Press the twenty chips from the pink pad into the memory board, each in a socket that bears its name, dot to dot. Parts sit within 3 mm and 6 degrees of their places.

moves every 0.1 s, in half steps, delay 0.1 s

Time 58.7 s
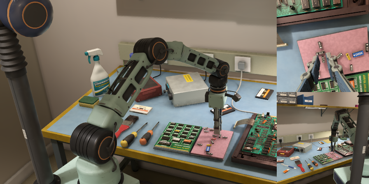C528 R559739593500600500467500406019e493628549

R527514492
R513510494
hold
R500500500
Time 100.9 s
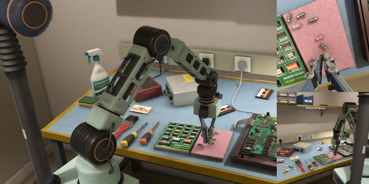C528 R544742580500600500592500461007e495614535

R498500501503406500500
R500500500501408502500
R498500501500412500500
R495490509500430500500
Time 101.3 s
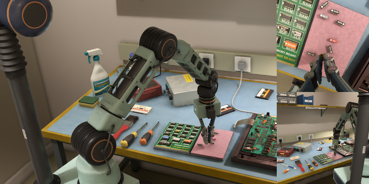C528 R544742580500600501596499530007e500614529

R489482522500450500500
R482486538500460500500
R473496552500460500500
R468502562500462500500
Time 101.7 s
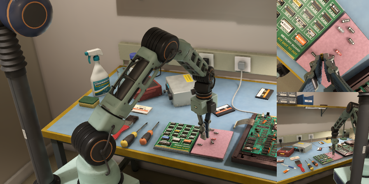C528 R541739586500600501577499564007e501614528

R466502563500462500500
R469506558503462500500
R478512543502462499500
R487516528500466500500
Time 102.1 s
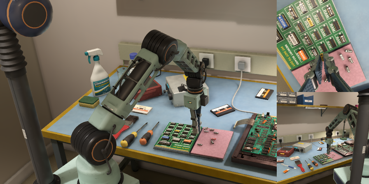C528 R534740599500600501554499584007e501619534

R494516515500474500500
R497510505501484502500
R498502501
R500500500
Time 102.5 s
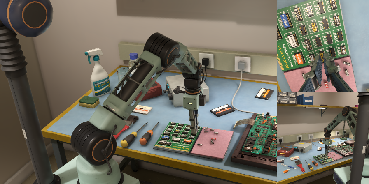C528 R533743602500600501539499592007e502622536

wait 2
R500504500
R500510500
R500512500
R500514500
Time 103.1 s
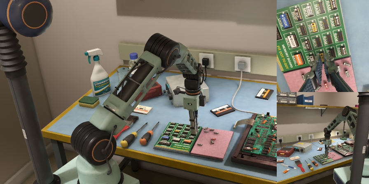C528 R533744602500600501540500592007e503623536

R500522500
R500534500
R500540500
R500540500
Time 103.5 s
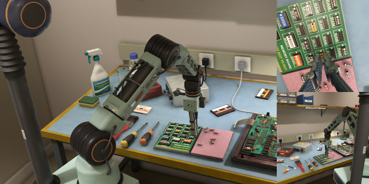C528 R533745602500600501540499592007e503624537

R500526500
R500512500
R500502500
R500496500
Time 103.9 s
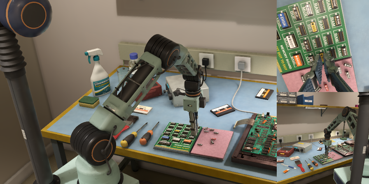C528 R533745602500600501540499592007e503624537

R500494500
hold
hold
R500494500500500500510
R500494500500500500508
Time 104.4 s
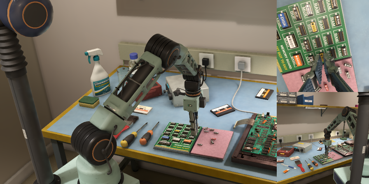C528 R533745602500600501540500592007e503623537

hold
hold
R500496500
R500484500
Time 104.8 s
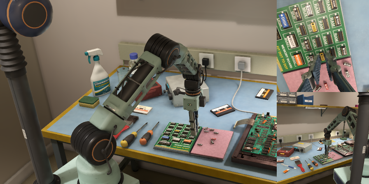C528 R533744602500600501540499592015e503623537

R506476501500502500500
R516476497
R532484498500502500503
R547494498500502500503
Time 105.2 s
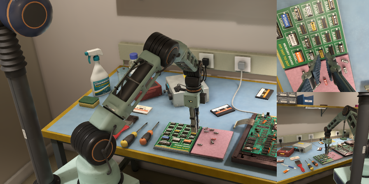C528 R534740602500600501541499591015e502621535

R560500498
R567502497500502500500
R567504497
R557510498500502500500
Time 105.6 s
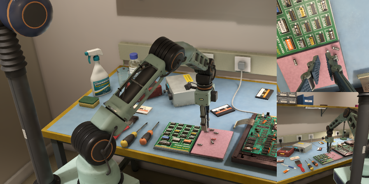C528 R546739601500600501542500591018e507627535

R538512500
R523514500500502497500
R510510500500502497500
R503504500
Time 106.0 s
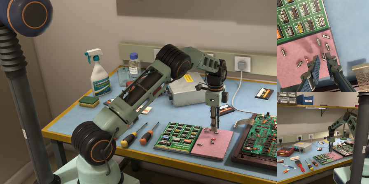C528 R556741601500600500543500590018e511633536

hold
hold
R500500500
R500504500
R500512500
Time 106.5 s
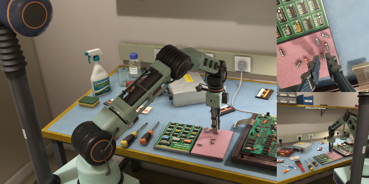C528 R556742601500600501544499590018e511633536

R500518500
R500518500
R500512500
hold
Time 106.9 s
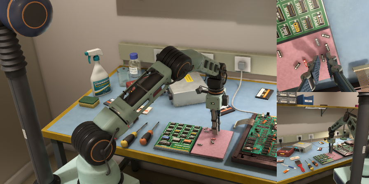C528 R556745601500600501544499590018e511635536

hold
R500500500500500500482
hold
hold
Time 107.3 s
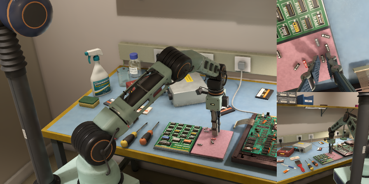C528 R556745601500600501544499590017e511635536

hold
hold
hold
hold
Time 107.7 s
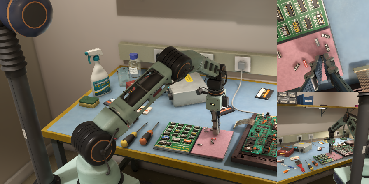C528 R556745601500600500544499590007e511635536

hold
R500484500
R500472500500506500500
R500478500500544500500
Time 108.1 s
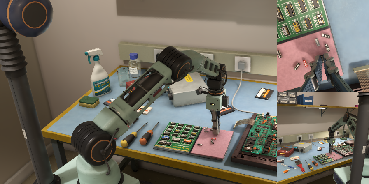C528 R556744601500600501544499590007e511635536

R500494500500584500500
R500502500500600500500
R500502500500604500500
R500500500498606501500
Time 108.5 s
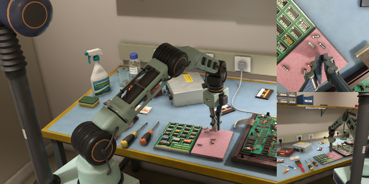C528 R556742601501600501583499556007e508632538

R500500500498606501500
R500500500499604498500
R500498500499604498500
R500498500499606498500
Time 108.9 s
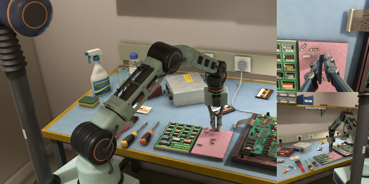C528 R556742601501600500598499480007e504631543

R502500499500604500500
R500500500500604500500
R498500501500600500500
R488492510500576500500
